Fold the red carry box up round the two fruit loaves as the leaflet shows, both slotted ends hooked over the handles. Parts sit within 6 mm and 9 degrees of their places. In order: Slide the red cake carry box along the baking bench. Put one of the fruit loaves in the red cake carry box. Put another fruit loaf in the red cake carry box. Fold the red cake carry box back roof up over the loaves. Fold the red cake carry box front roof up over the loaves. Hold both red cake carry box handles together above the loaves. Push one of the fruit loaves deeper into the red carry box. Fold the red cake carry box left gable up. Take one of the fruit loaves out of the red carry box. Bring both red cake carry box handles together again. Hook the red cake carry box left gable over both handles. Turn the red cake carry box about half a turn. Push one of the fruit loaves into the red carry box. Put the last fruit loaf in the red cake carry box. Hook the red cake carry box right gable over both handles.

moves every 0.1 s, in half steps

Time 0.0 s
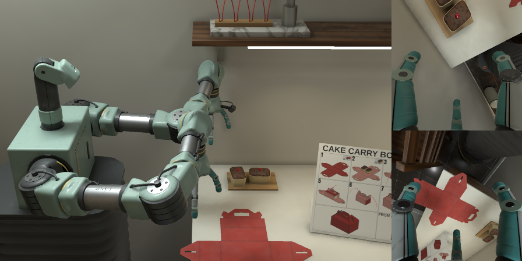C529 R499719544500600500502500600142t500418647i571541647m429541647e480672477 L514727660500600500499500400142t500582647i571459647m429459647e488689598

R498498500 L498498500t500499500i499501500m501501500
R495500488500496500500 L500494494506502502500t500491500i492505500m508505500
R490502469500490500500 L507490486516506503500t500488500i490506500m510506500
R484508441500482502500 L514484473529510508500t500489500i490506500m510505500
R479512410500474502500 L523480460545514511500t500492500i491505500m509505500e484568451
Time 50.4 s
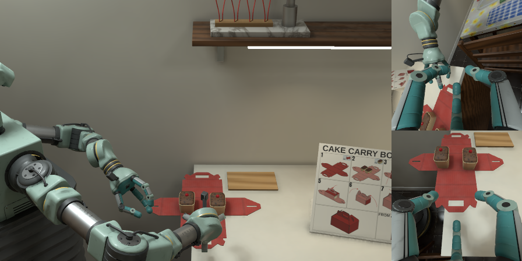C529 R506755550501567574586537466080t500452647i541524647m458524646e459696457 L463733546566543438426520436037t500527647i523487646m477487647e393725642

L534630557507468485500
L535634569503466486500e425626482
L534638581497466486500e413622481
L535640589491466487500e407614477
L533634591487468487500e408604473
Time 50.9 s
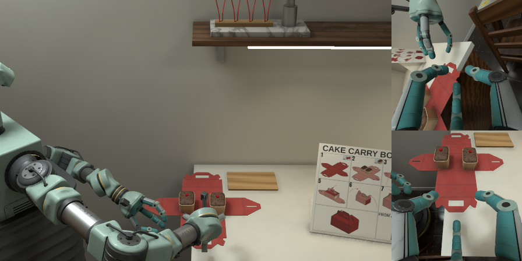C529 R506755550501567574586537466080t500452647i541524647m458524646e459696457 L471761562582536455445525420037t500527647i523487646m477487647e377750639

L529622588487470487500e416588468
L520600576489476489500
L516574559491480491500
L507546539492488495500
hold
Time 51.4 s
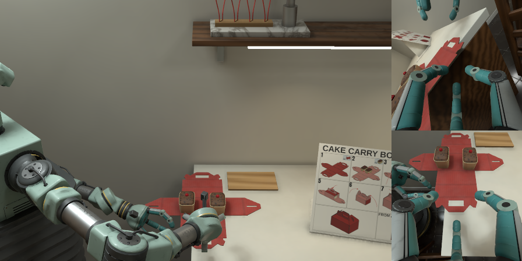C529 R506755550501567574586537466080t500452647i541524647m458524646e459696457 L476779575590528465459522411037t500527647i523487646m477487647e364764633

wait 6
L498496500
hold
hold
L512496501
L528494500
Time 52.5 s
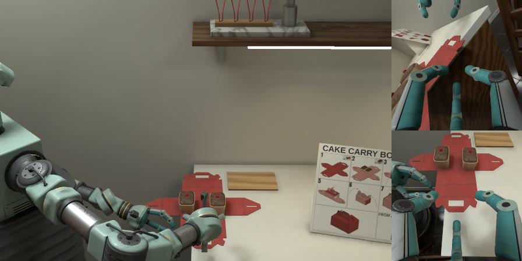C529 R506755550501567574586537466080t500452647i541524647m458524646e459696457 L477779575590528466460521411037t500527647i523487646m477487647e364764633

L546494500
L554496500
L556496500496498502500
L548498502488496505500
L534496501475492508500
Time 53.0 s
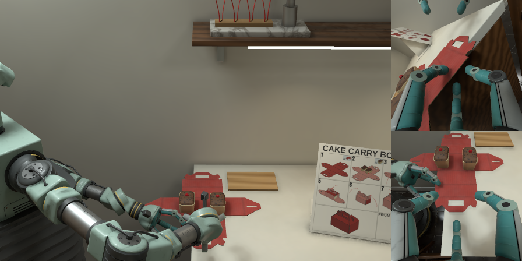C529 R506755550501567574586537466080t500452647i541524647m458524646e459696457 L486779575590528466460520411037t500527647i523487646m477487647e372760629

L518496501463488513500
L504498500455486517500
L498496498448484518500e498510480
L494494496446484520500
L494490496444482520500
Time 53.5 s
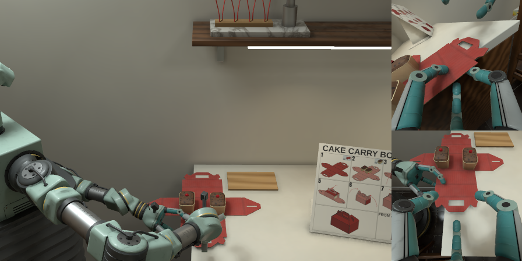C529 R506755550501567574586537466080t500452647i541524647m458524646e459696457 L490779575590527466469486406038t500527647i524487647m477487647e373761625

L492488495442482522500
L492486495440482522500
L490484495438482523500
L490484495436480525500i495498499
L490482497434478525500i493498499e489516465
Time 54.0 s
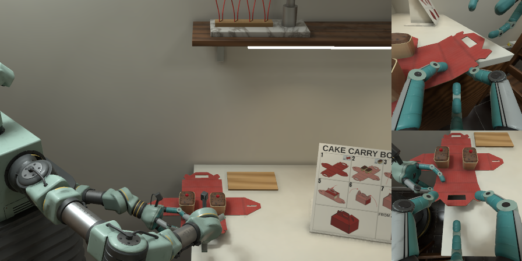C529 R506755550501567574586537466080t500452647i541524647m458524646e459696457 L489776574590527466486444418040t500526646i530489648m477487647e369765619

L490482499434480525500i491498498e494510479
L492488499450484518500i490498498e498502494
L494492500477492508500i489498498e502498500
L500502500516504495500t500502501e511490515
L504510502552516482500i489497498
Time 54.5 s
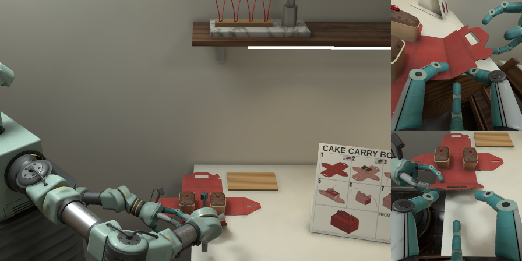C529 R506755550501567574586537466080t500452647i541524647m458524646e459696457 L488775574590527466499424435038t500526646i528490647m477487647e368766617

L506514502574524472500t500502501i489496498
L506512502587526468500t500502500i490495498
L502508502591528467500
L496506502589528467500e523466544
L482502503570522475500i497498499
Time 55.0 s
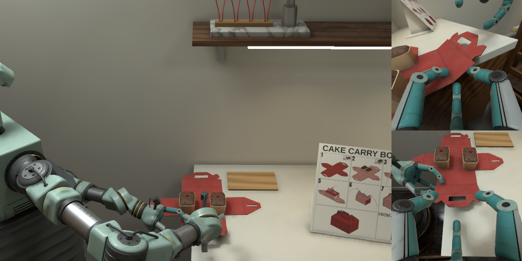C529 R506755550501567574586537466080t500452647i541524647m458524646e459696457 L489777574590527466473475407036t500528647i518484645m477487647e372761625

L466500501545516483500t500499500i499498500
L448496500523508492500
L438494501i505503501
R496500502 L446476500t500499500i506504501
R496504502 L460454503498500500500i506503501
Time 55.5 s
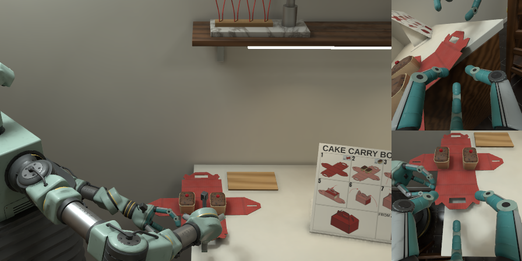C529 R506755550501567574586537466080t500452647i541524647m458524646e459696457 L480777575590528466465497406036t500527647i520486646m477487647e366763631

R498510504502500500500 L471420510496498500500e498486530
R498516504 L473396518490496499500e503478536
R498518504502502498500 L475390542478490502500e495482542
R498518506502502498500 L477402570462484503500e481492539
R496518506504500498500 L484432603445476506500
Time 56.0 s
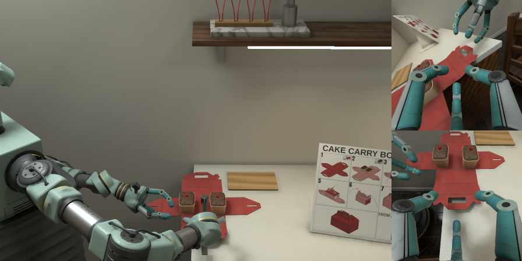C529 R507758551501566575586537466080t500452647i541524647m458524646e460695458 L475759581591525467470486406037t500527647i523486646m477487647e364761638

R495518508504500500500 L493462624433472507500
R497516510 L498486634427470506500
R497514514502500500500 L501498639425468506500e448530494
R497508518 L501502641425468506500e457530485
R496504520502500500500 L501502643423466506500e468532469
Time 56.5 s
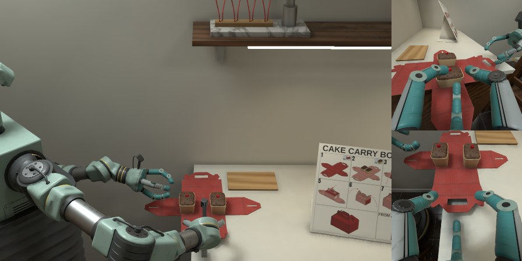C529 R506762553501564576586538467080t500452647i541524647m458524646e462695461 L475755608596516477491440420037t500527647i523486646m477487647e354766641

R496500522 L501504643423466508500e478526466
R496500524502500500500 L502510637425468508500e491522461
R496498524 L501538620435472507500e495518465
R496498522 L501568596448476504500
R498496524e513504517 L499594566466484503500e495512484
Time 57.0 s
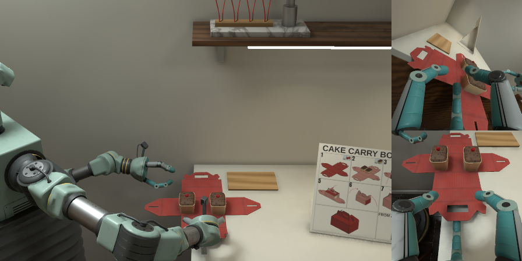C529 R506763557501564577586539467080t500452647i541524647m458524646e465694464 L476758633598514489507411455037t500527647i523486646m477487647e350770635

R498496522502500498500e513504517 L499604540480490502500e487502509
R496498520 L496594522490494501500e490494521
R497496516 L497576512494496500500
L496546506
hold
